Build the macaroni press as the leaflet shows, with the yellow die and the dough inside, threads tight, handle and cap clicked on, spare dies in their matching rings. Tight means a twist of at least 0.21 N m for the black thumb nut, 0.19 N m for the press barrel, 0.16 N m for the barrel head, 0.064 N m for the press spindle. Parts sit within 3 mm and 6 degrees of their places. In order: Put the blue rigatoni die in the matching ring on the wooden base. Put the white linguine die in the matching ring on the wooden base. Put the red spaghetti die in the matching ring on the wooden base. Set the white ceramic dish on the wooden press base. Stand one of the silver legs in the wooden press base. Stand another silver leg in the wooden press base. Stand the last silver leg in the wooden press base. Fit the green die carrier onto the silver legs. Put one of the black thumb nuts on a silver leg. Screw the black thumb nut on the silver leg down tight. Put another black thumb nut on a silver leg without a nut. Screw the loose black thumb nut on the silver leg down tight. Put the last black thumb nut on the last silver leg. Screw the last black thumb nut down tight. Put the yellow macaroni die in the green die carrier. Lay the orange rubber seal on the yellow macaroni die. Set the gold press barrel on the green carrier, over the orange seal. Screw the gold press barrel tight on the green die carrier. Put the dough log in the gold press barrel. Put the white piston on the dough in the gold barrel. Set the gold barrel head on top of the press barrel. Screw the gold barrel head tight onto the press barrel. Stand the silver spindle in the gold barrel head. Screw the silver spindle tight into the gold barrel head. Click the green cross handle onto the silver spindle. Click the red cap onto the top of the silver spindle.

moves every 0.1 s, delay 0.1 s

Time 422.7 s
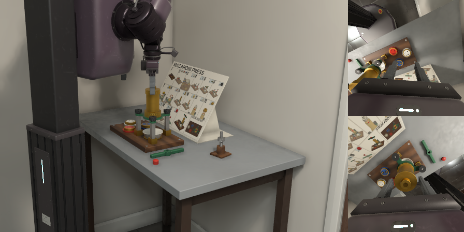C516 R479603679501600500512500401069e504474635 L447598719500600499494501600048e380503733

R501500499500453501500e500501501
R500499499500471500500
hold
hold
R500499498500500500460
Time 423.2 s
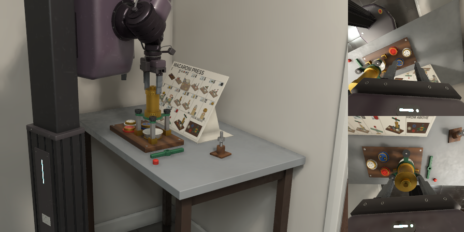C516 R479603679500600500562500422069e503474635 L447598719500600499494501600048e380502733

R500500498500500500460
R500500499500500500460
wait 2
R500499498500500500490
R500499498500500500490
R500499498500500500490
hold
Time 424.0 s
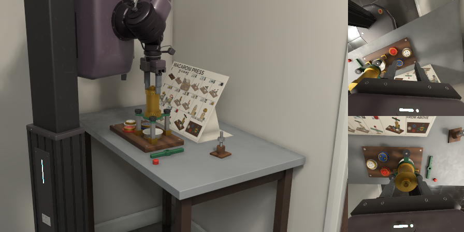C516 R479603679500600500562500422059e503474636 L447598719500600499494501600048e380502733

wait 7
R500499497500522500500
R500499497500543500500
R500499498500550500500
R500499497500551500500
R500499497500551500500
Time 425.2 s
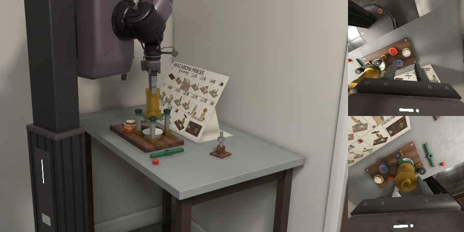C516 R479603680500600500507500400059e508477636 L447598719500600499494501600048e380502733

R500499497500551500500
R500499497500551500500e513511500
R500499497501551500500
R500499497501551500500
R500499497500551500500
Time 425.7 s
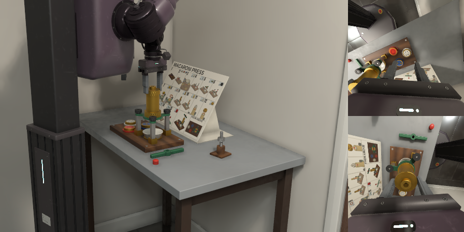C516 R479603680500600500422500438059e516483635 L447598719500600499494501600048e380503733

R500499497500551500500e510512502
R500499497500550500500
R499499497500550500500
R499499497499551500500
R499499497499551500500e508512501
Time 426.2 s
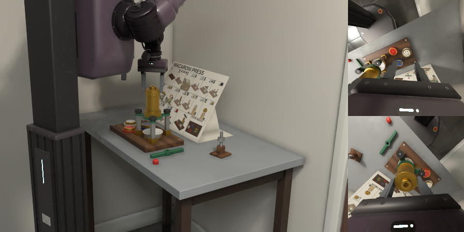C516 R479603680500600501404500528059e523490635 L447598719500600499494501600048e380502733

R499499497500551500500
R499499497500551500500
R499499497500551500500e507512501
R499499497500550501500
R499499497500550501500
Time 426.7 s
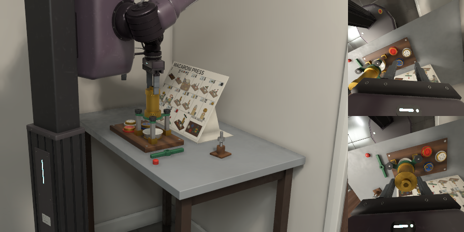C516 R480603680501600500469500595059e527497636 L447598719500600499494501600048e380502733

R499499497500551500500e507512500
R499499497500551500500
R499499497500551500500
R499499498500551501500e504511500
R499499498500551501500
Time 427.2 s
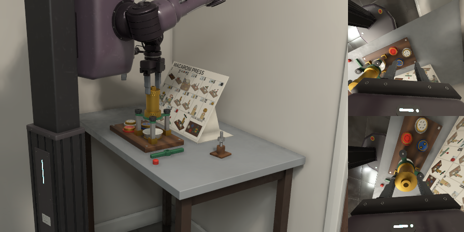C516 R480603679500600500560500580059e531504636 L447598719500600499494501600048e380502733

R499499498500551500500e501501500
R499499498500550500500e500498500
R499499498500547500510
R499499498500530500500
hold
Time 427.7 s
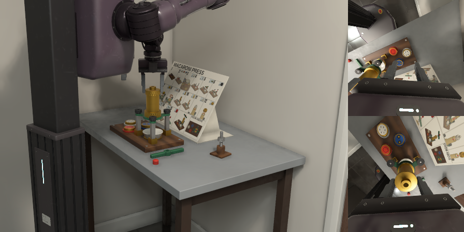C516 R479603679500600500600500502059e532506636 L447598719500600499494501600048e380503733

hold
R500499498500496500500
R501499499500479500500e499494499
R501499499500460500500
R500499499500451500500e495488500
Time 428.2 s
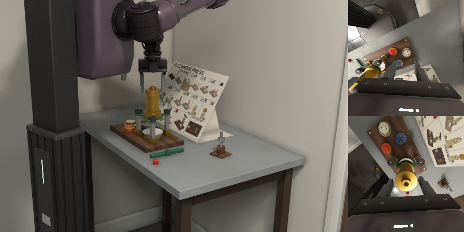C516 R479603679500600500598500521069e532506636 L447598719500600499494501600048e380503733

R500500498500449500500
R499500498500449500500e494488501
R500499499500449500500
R500499499500449500500
R500499499500449500500e493488500
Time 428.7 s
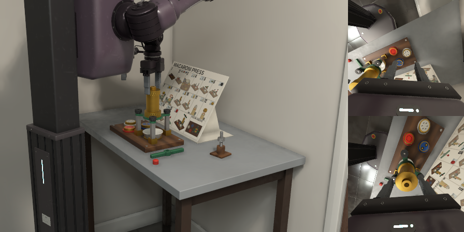C516 R479603679500600500539500592069e529499636 L447598719500600499494501600048e380502733

R500500498500450500500
R500499498500450501500e492487499
R500499498500449501500
R500499499501449500500
R500500499501450500500e490488501
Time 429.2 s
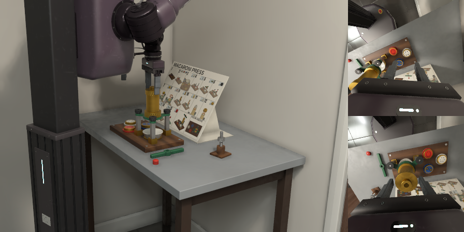C516 R479603679500600500446500584069e525492636 L447598719500600499494501600048e380503733

R501500499500450500500
R500499499500449500500
R500499499500449500500
R500499498500450500500e487487500
R500499498500450500500
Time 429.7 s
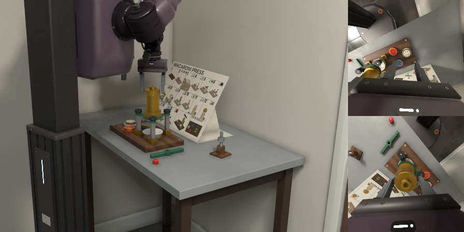C516 R479603679500600500400500504069e519486636 L447598719500600499494501600048e380502733

R500499498500449500500
R500500498500449500500
R500500499500450501500e486489500
R500499499500450501500
R500499499501449500500
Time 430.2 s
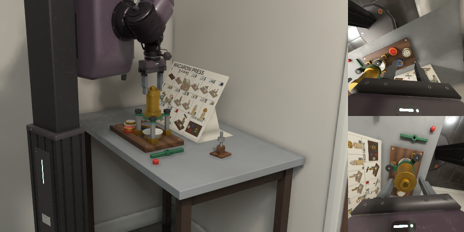C516 R479603679500600500439500421069e511479636 L447598719500600499494501600048e380503733

R500499498500449500500
R500499498500450500500e483491501
R500499499500450500500e489495501
R500500499500449500500e495498501
R500500499500453500500
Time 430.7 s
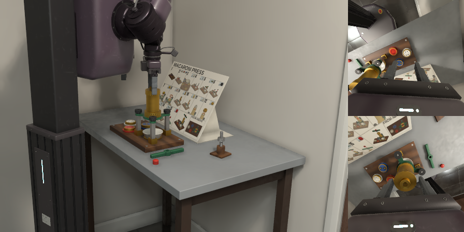C516 R479603679500600500530500405069e504474636 L447598719500600499494501600048e380503733

R501499499500471500500
R500499498500490500500
hold
R500500499500500500460
R500499499500500500460
R500499498500500500460
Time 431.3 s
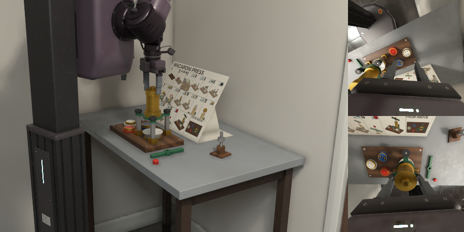C516 R479603679500600500562500422069e501473636 L447598719500600499494501600048e380503733

hold
R501500498500500500460
R501500498500500500490
R501500498500500500490
R501500498500500500490
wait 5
R501500498500522500500
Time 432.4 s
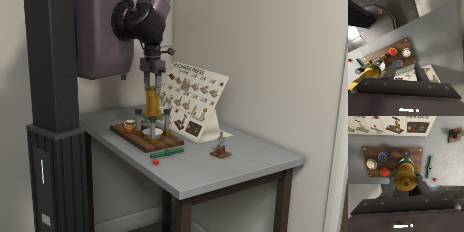C516 R479603679500600500562500422060e501473635 L447598719500600499494501600048e380503733

R501500498500544500500
R501500498500552500500
R501500498500552500500
R501500498500552500500e515511502
R501500497500552500500
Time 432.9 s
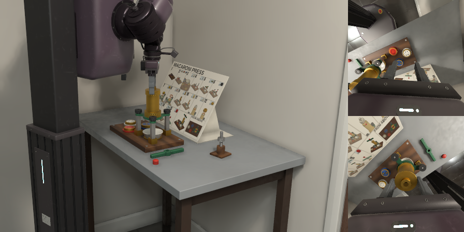C516 R479603680500600500487500401060e509477636 L447598719500600499494501600048e380503733

R501500497500553500500
R501500497500553500500
R501500496500552500500e512512501
R500500496500552500500
R500500496500552499500
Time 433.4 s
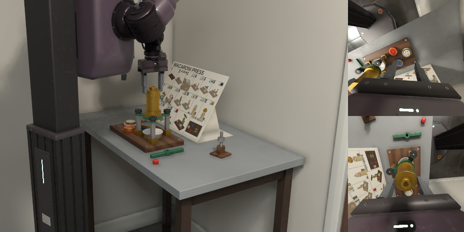C516 R479603680500600500410500456060e517483636 L447598719500600499494501600048e380502733

R500500496499552500500
R500500496499552500500e510513502
R499500496499552500500e508512502
R499500496500553500500e509514501
R499500496500553500500e509514501
